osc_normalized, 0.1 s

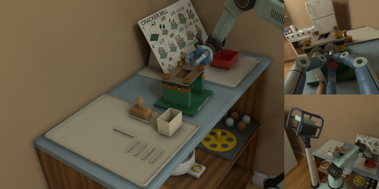R 450 -184 97, 31 95 -2, 67 -23 -71, 14, tips 0 -10 145, 10 6 145, -19 12 146. Base. Camera 301 1037 713, 26 -82 -52, -97 -25 -9

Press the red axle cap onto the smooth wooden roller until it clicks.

[0.000, 0.000, 0.000, 0.000, 0.000, 0.000, 1.00, 0.000, 0.000, 0.000, 0.000, 0.000, 0.000, 0.000, 0.000, 0.000, 0.000, 0.000, 0.000]
